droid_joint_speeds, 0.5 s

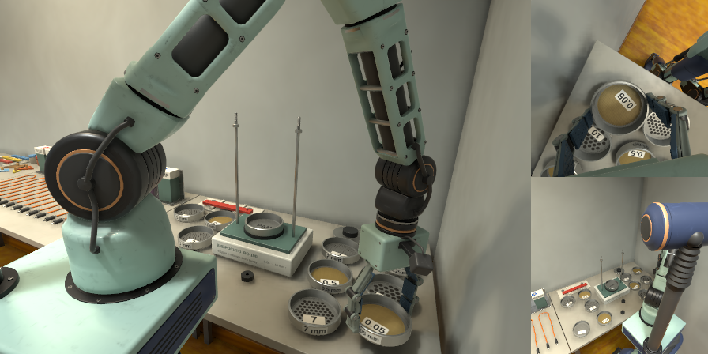R joints 70 36 13 118 -17 27 -83, 247 -362 55, 0 0 -100, -63 78 0, 108. Torso joints 345. Base. Camera -240 -299 465, 90 31 -31, 33 -94 2

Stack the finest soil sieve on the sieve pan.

[-0.38, -0.34, 0.06, 0.34, 0.09, -0.01, 0.40, 0.31, 0.000, 0.000, 0.000, 0.000]
